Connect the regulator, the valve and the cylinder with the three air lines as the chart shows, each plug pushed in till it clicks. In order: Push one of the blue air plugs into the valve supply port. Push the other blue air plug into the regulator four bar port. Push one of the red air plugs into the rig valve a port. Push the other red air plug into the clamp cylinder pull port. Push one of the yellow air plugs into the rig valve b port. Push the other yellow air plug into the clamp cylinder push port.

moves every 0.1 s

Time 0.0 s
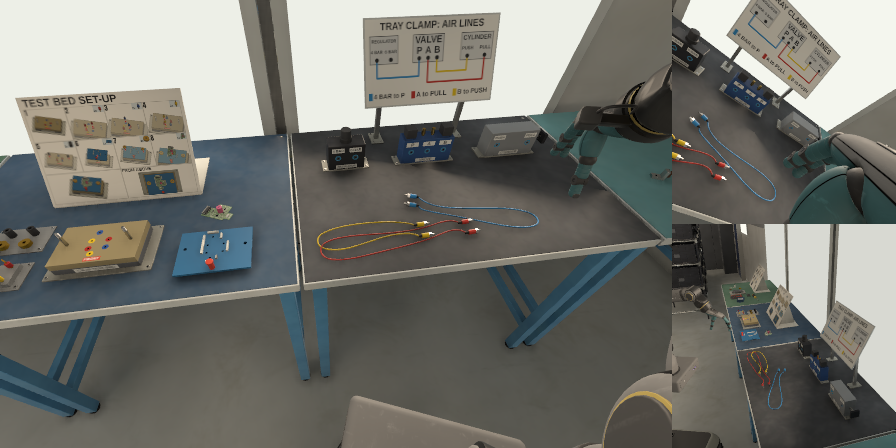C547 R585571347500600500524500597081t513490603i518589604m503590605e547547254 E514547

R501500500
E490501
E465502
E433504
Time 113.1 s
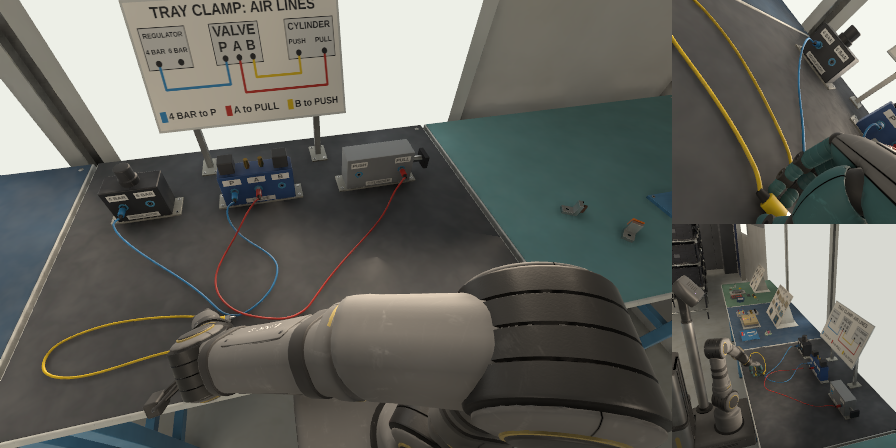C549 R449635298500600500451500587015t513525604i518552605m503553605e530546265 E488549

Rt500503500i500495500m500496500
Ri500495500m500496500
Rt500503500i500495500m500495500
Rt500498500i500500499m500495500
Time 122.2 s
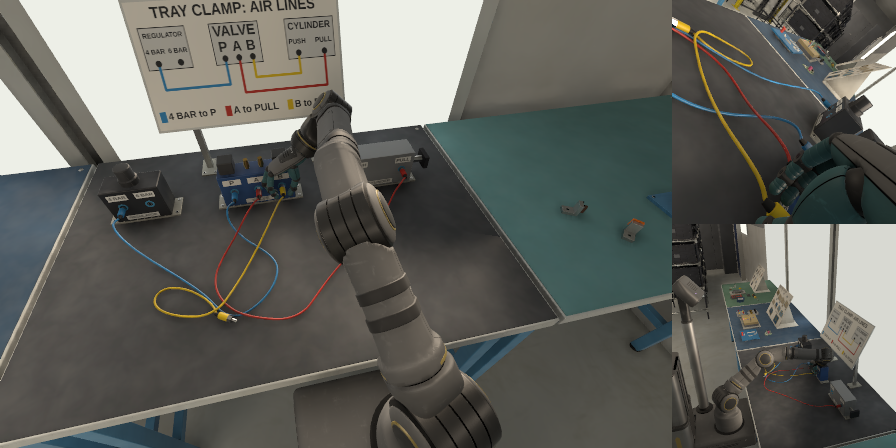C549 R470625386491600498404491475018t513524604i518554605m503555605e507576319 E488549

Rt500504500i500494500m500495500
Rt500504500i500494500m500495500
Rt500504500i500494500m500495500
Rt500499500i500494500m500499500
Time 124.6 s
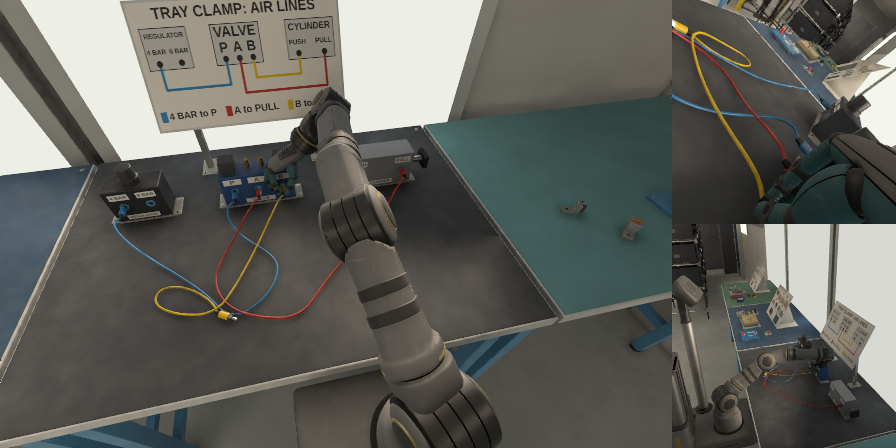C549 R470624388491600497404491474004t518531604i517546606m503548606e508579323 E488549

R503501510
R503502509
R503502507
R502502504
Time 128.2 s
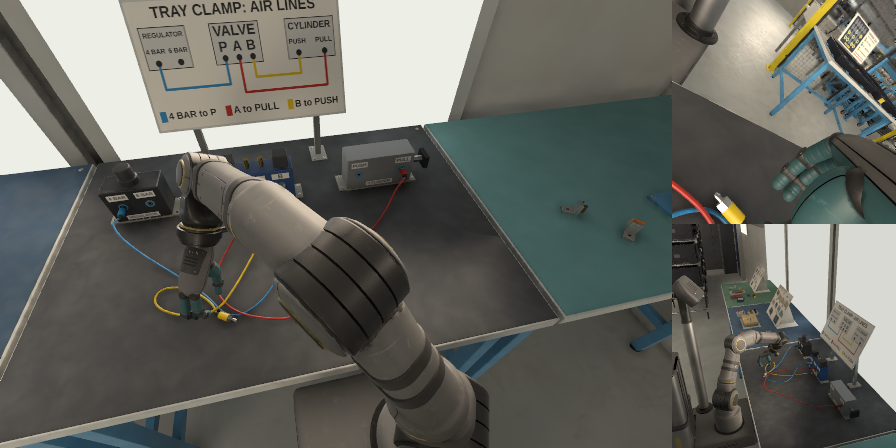C549 R446623312500600500471500404030t513519604i517561605m503561605e501556282 E488549

hold
hold
R503509499500501500500t500503500i500497500m500496500
R505518497500502500500
R506525496t500501500i500501501m500499500
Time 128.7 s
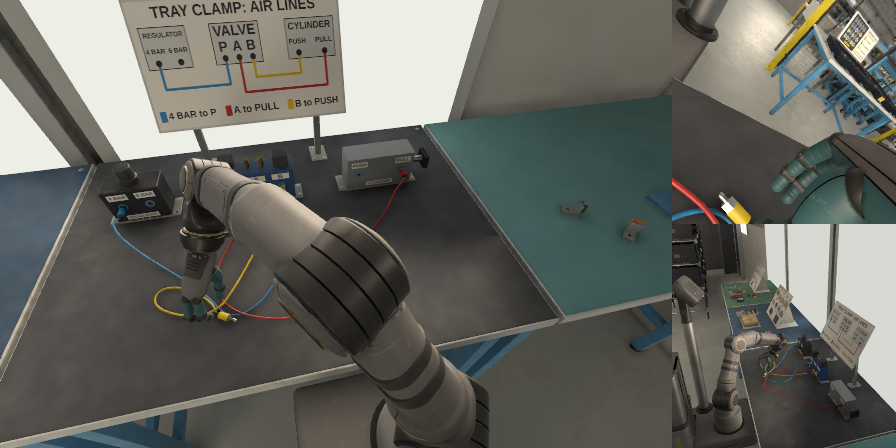C549 R447626312500600500470500405025t513521604i517558605m503558605e501556282 E488549

R505526497500502500500t500505499i500498500m500499499
R504522498t500501500i500499500m500499500
R503518500t500503500i500497500m500498500
Rt500507499i500495499m500496500
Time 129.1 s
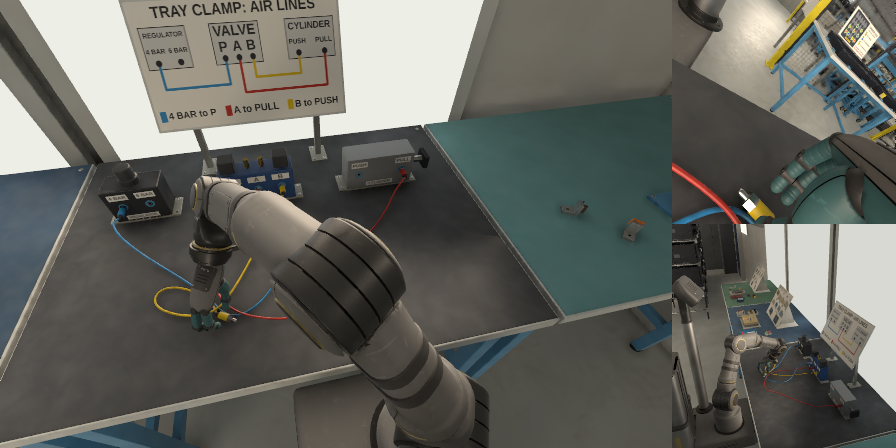C549 R448633311500600500468500405021t513524604i517557605m503556605e500556282 E488549

Rt500499500i501499500m501500500
Rm500501500
hold
hold
Rt500502500i500498500m500497500
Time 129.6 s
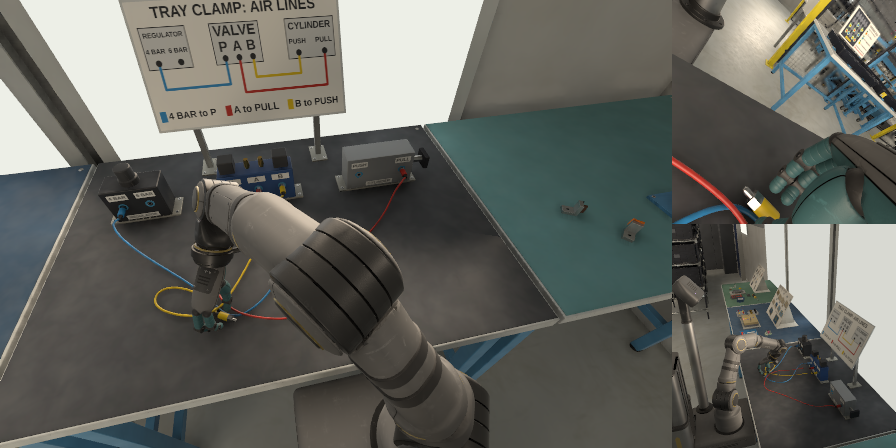C549 R448634311500600500468500405022t513522604i518556605m503556605e500556282 E488549

Rt500504500i500496500m500495500
Ri500496500m500495500
Rt500503500i500496500m500495500
Rt500503500i500495500m500495500
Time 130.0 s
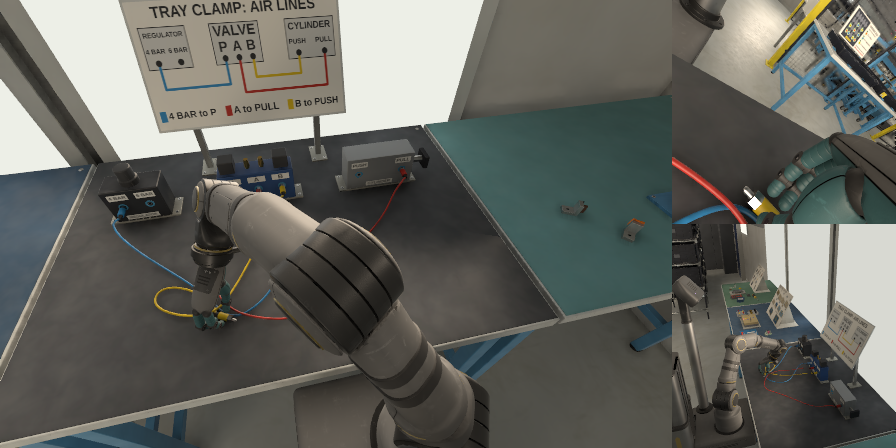C549 R448634311500600500468500405012t513526604i518551605m503550605e500556282 E488549

Rt500503500m500495500
Rt500503500i500495500m500495500
Rt500499500i500495500m500497500
Ri500495500m500500499
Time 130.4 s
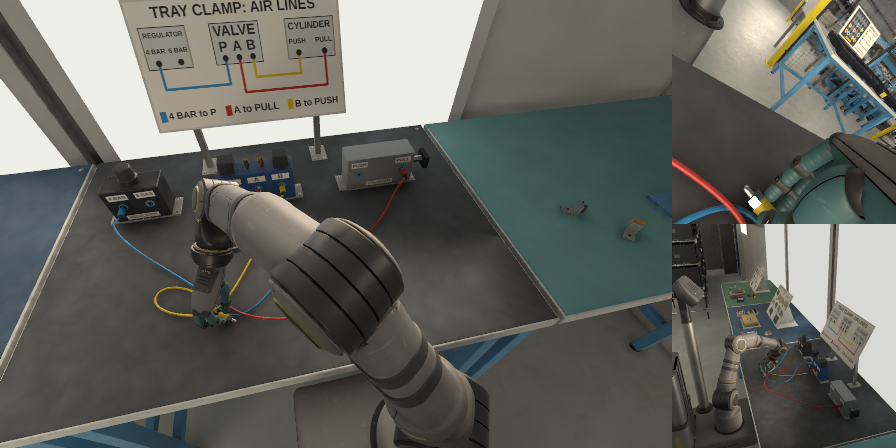C549 R448634311500600500468500405008t513527604i518547606m503546606e500556282 E488549

Rt500504499i499499499m500499499
Rt500509498i499498498m500497499
hold
hold
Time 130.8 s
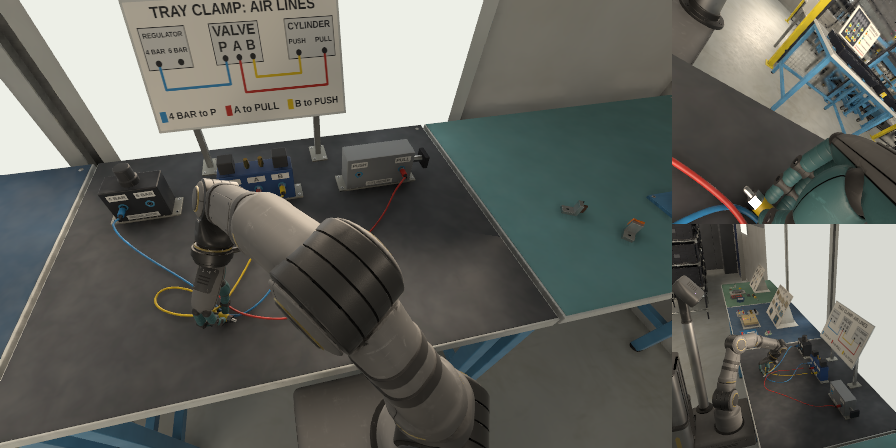C549 R448634311500600500468500405005t513529604i518546605m503546605e500556282 E488549

hold
R500501499i500497499
R500500495
R500500489
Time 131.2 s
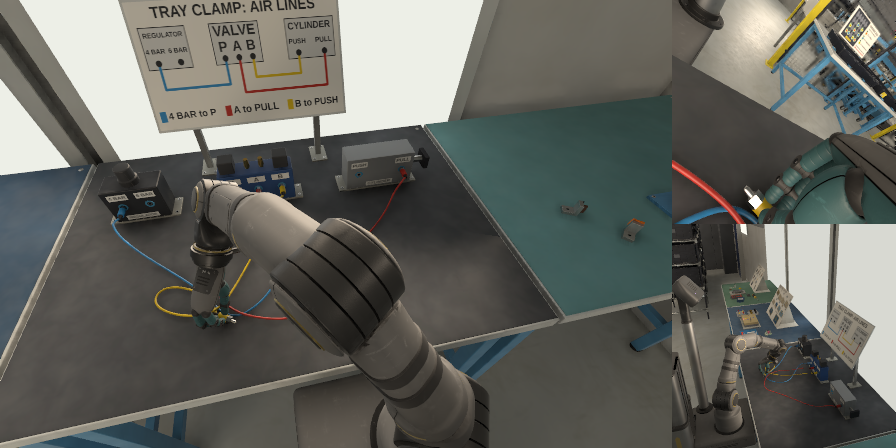C549 R448634310500600500468500405004t513529604i518545604m503545605e500556282 E488549

R500500484
R500501482i500499500
R500501481m501498499
R500502482
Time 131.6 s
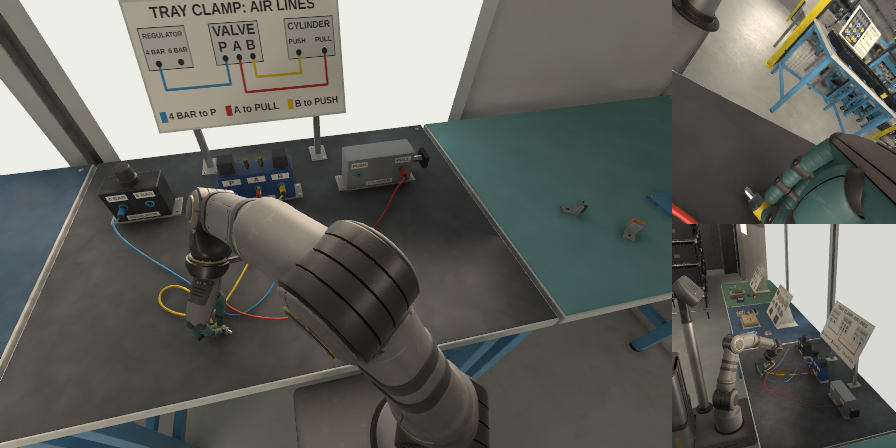C549 R447633305500600500468500405001t512531603i518545605m504544605e502555280 E488549

R501502487t502504499i500498499
Rt501503499
R501502496
hold
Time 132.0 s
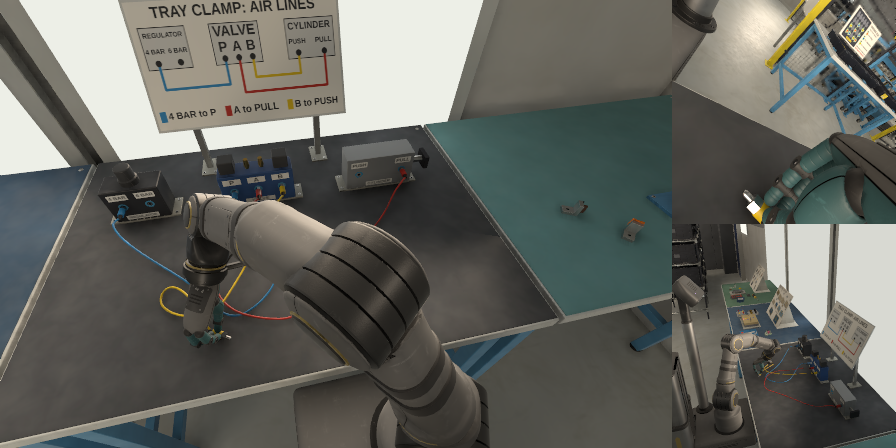C549 R447633302500600501468500405000t511531603i518543604m504544604e504554279 E488549

hold
hold
R501500500t502502500i500501501m500501500
R500498501t502496501i500507502m499507501
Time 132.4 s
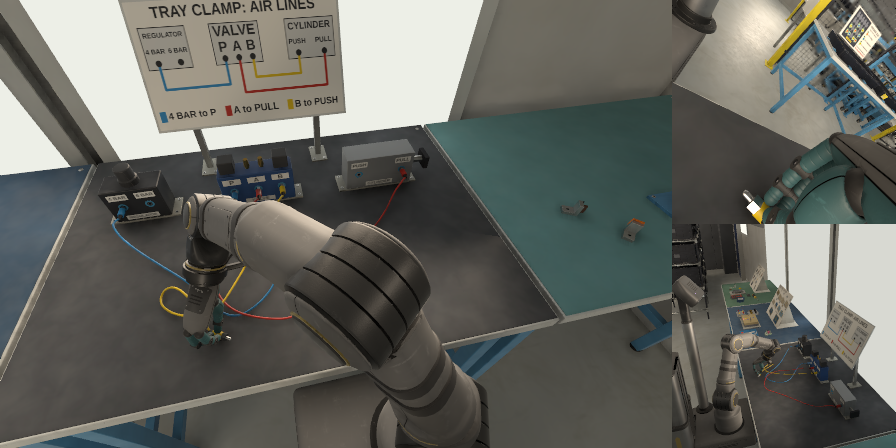C549 R447633302500600500468500405000t511531603i518544604m504544604e504553279 E488549

R498499503499499500500t502490501i500513501m499513501
R497501506t501488501i500514500m500514500
R497505506t500490501i500510500m500510500
R498507504t500495500
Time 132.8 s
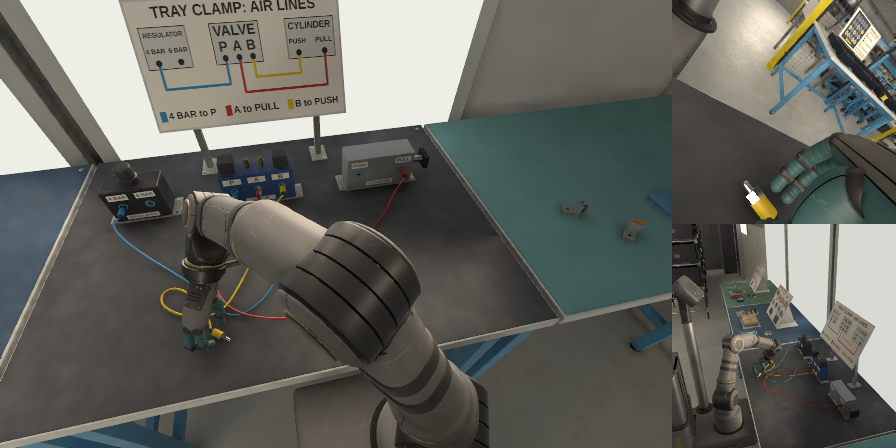C549 R447634304500600500469500405027t512519605i518559605m503559605e503554280 E488549

R499506502t500499500
hold
hold
hold
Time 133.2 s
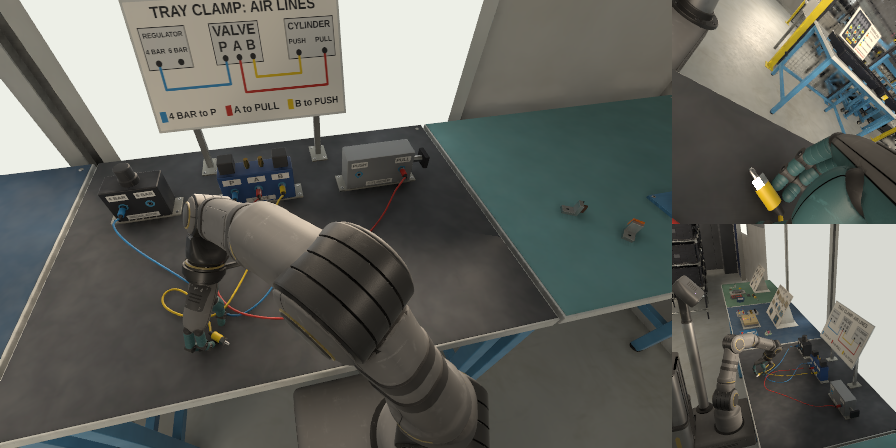C549 R446635304500600500469500405028t513519604i518560605m503560605e502555280 E488549

hold
hold
hold
R501500498500509500500t500505500i500496500m500496500
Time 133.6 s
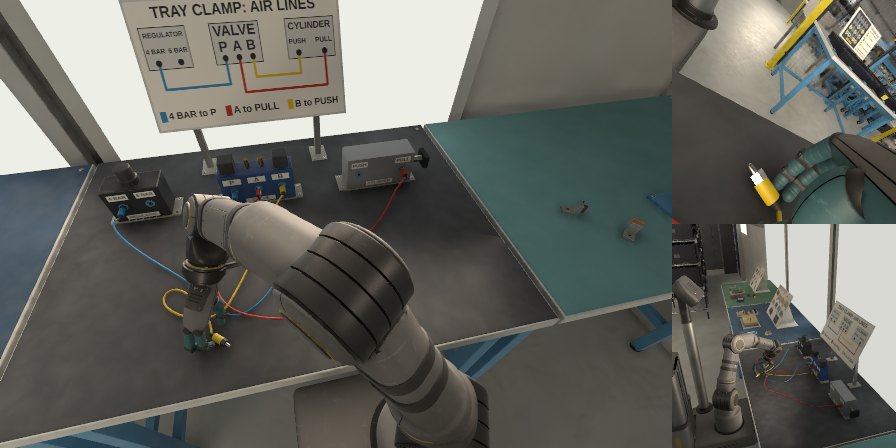C549 R446635304500600500469500405028t513519604i518559605m503560605e502555280 E488549

R500500495500518500500i500495500m500495500e510493491
R500500495500518500500t500505500i500495500m500495500
Rt500505500i500495500m500495500
Ri500495500m500495500
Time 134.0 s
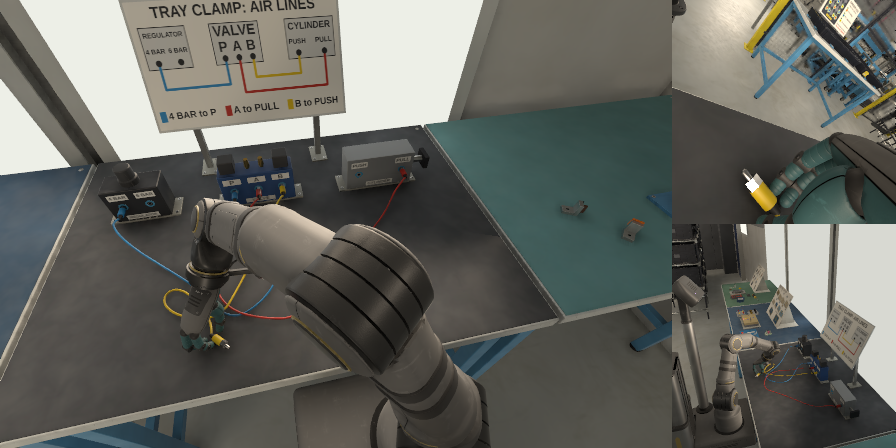C549 R446635302500600500454500411016t512525605i518553605m503553605e504553278 E488549

Rt500505500i500495500m500495500
Rt500505500i500495500m500495500
R501500500t500505500i500495500m500495500
Rt500501500i500499500m500495500
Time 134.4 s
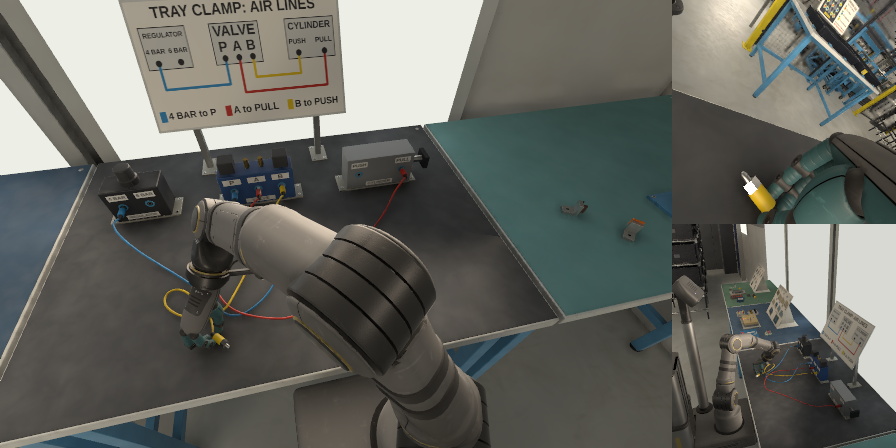C549 R446635302500600500453500412009t512527605i518549606m503547605e505553278 E488549

Ri500500499m500495500
Rt501506499i500496499m500499500
Rt502512497i499491498m500499499
Rt502518494i499488496m500497497
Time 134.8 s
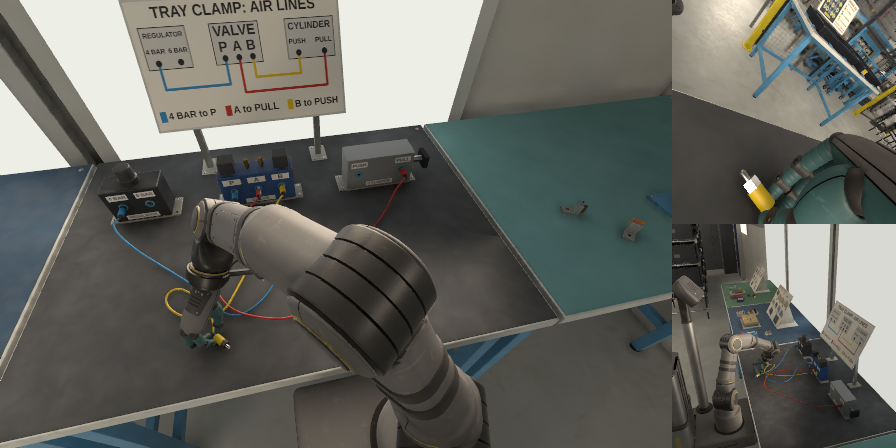C549 R446635302500600500453500412005t512529605i518548606m503545605e505553277 E488549

R501498501t502519493i499486495m500495497
R501489501
R501478502500501500500
R502468504500506500500
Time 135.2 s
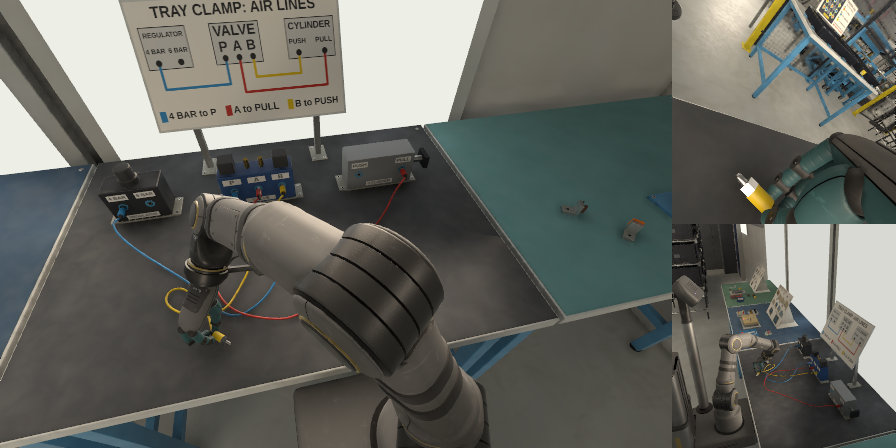C549 R446631302500600500453500412003t511530605i518548606m503544604e506552277 E488549

R505462507500512500500
R508458513500522500500
R511456517500530500500
R513454521500537500500
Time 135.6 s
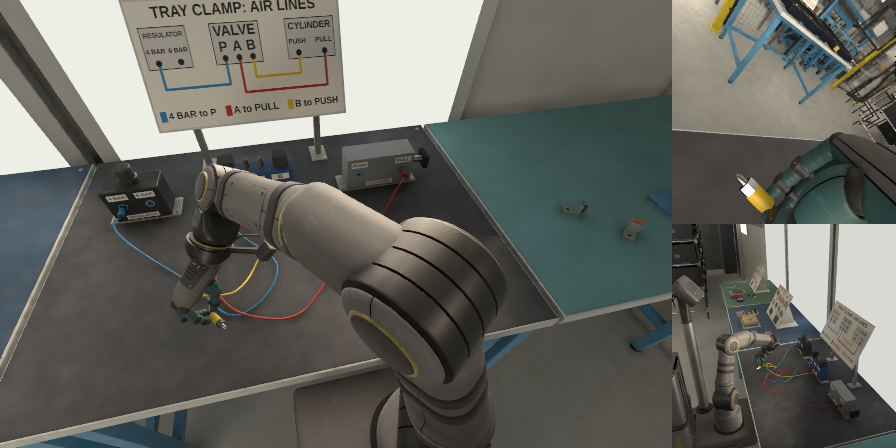C549 R448618306500600500433500426003t511530605i518548606m503544604e515549276 E488549

R515453523500540500500
R515452524499542500500
R516454524500542500500
R516458524500543501500
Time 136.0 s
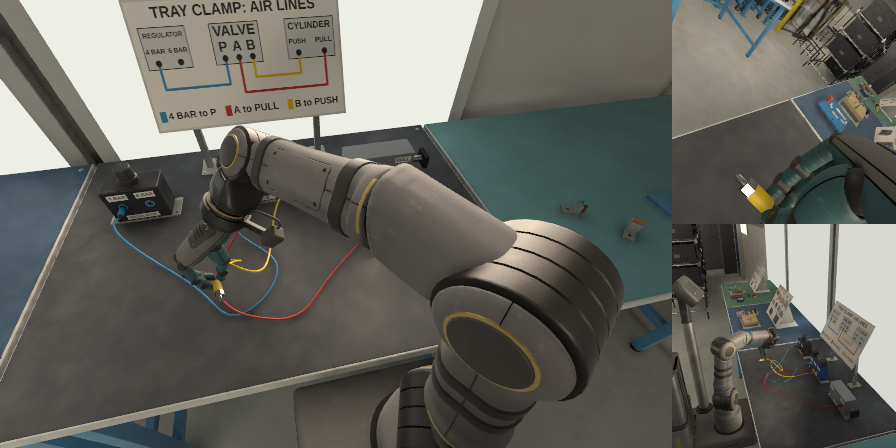C549 R453604314501600500407501463003t511530605i518548606m503544604e529546273 E488549

R518465524500543501500
R520475525500543501500
R522483525500543500500
R523490526500543500500
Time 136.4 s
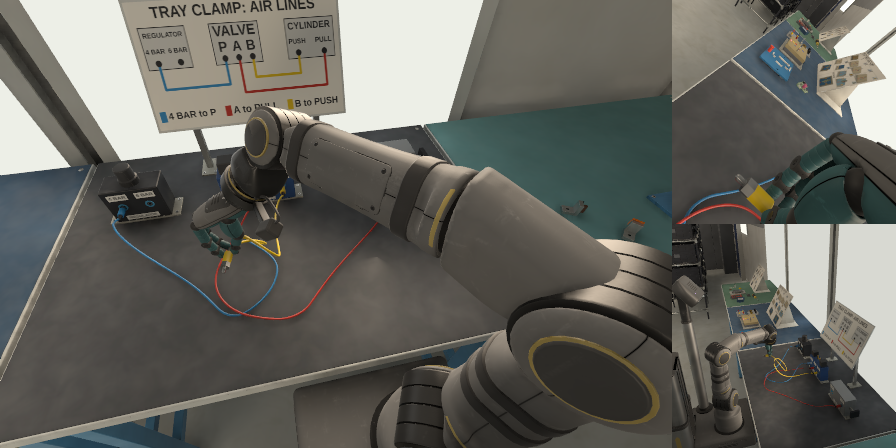C549 R459596321500600500400500509003t511530604i518548606m503544604e541546269 E488549

R524495526500543500500
R524498526500542500500
R525499525500542500500
R525500525500543500500
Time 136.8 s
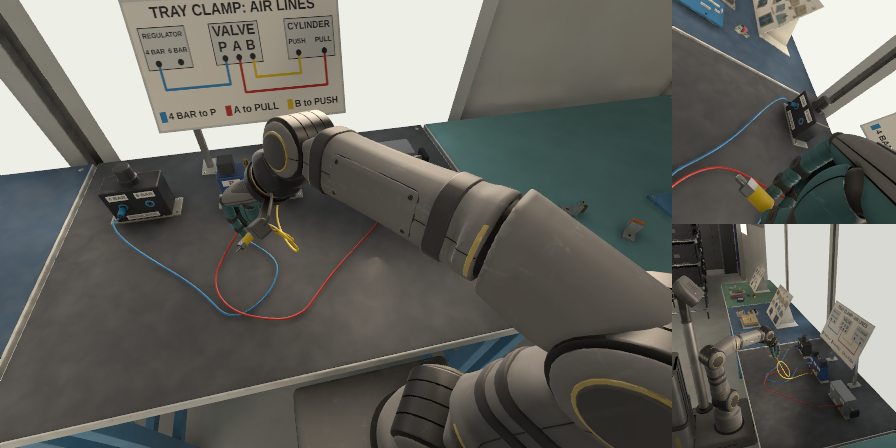C549 R467595329500600499415500553003t511530604i518548606m503544604e546547264 E488549

R525499526501543500500
R525500526501543500500
R525499526501543500500
R525500526500543500500
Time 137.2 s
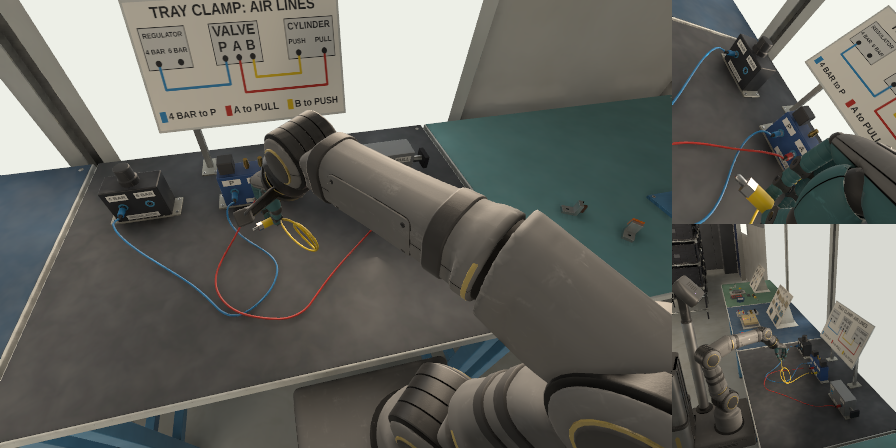C549 R474595337500600500449500586003t511530604i518548606m503544604e544547259 E488549

R525500526500543500500
R525500526500543500500
R525500526500543500500
R525499526501543500500
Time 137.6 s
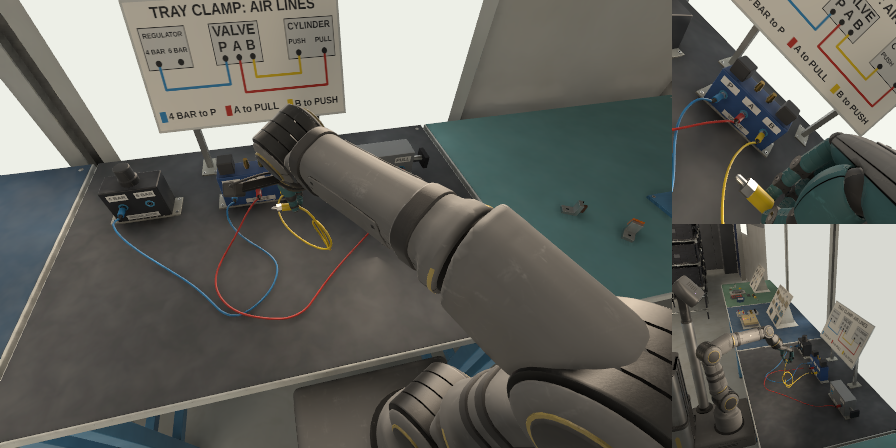C549 R482595345499600500493500600003t511530604i518547606m503544604e538547259 E488549

R525500527501543499500
R527503529501542499500
R530508531500541499500
R535517536500538500500
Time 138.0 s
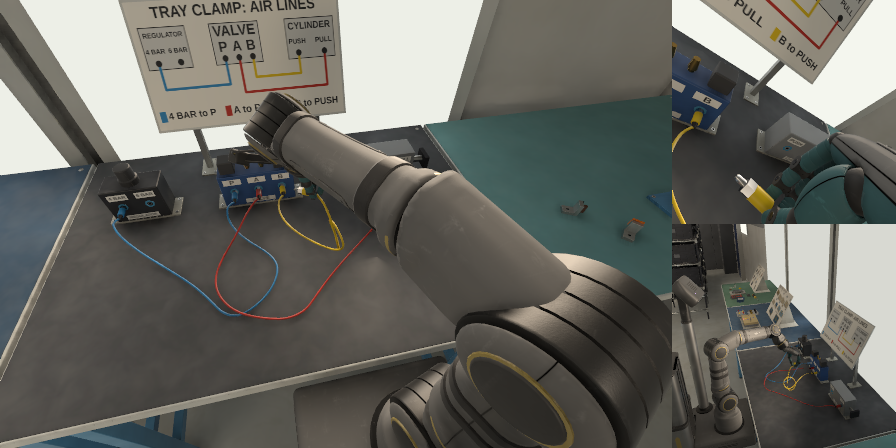C549 R491596354500600500538500592003t511530604i518547606m503544604e532546266 E488549

R540525540500534500500
R542533542500528500500
R542537542500522499500
R542540541500518499500
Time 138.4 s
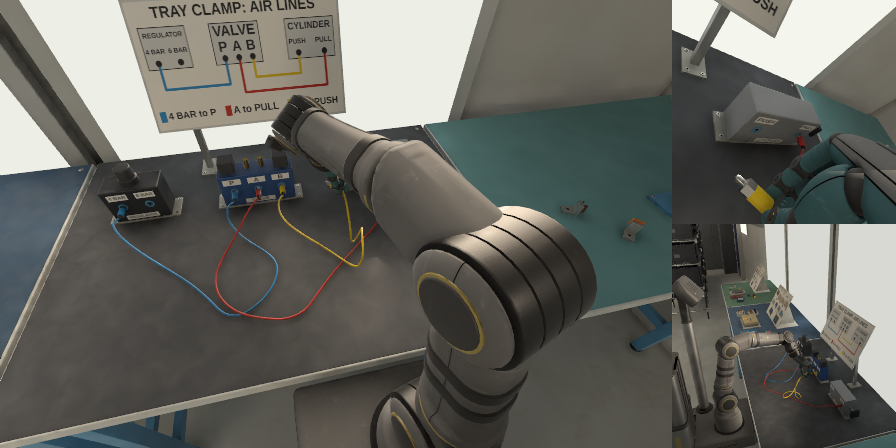C549 R503606367500600499565501576003t511530604i518547606m503544604e527547277 E488549

R541540541500516499500
R540540540500514500500
R538538538499513500500e489514537
R532532531500511500500
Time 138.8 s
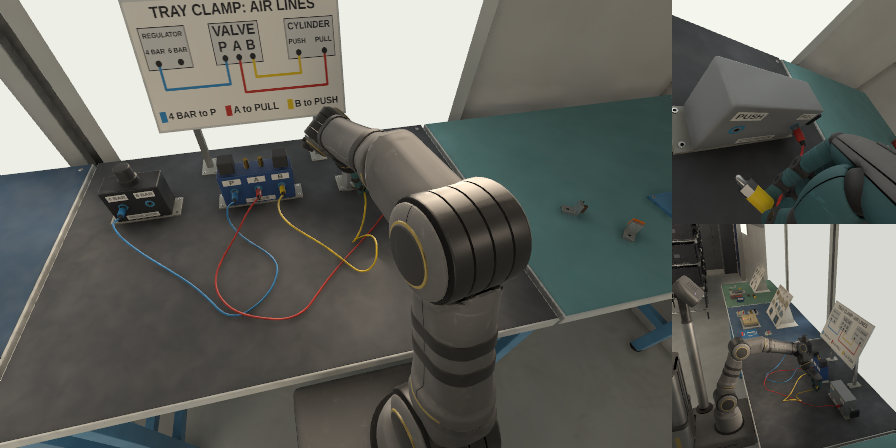C549 R516619380500600498576501565003t511531604i518547606m503544604e524550289 E488549

R524524524500508500500
R515514514
R508507507
hold
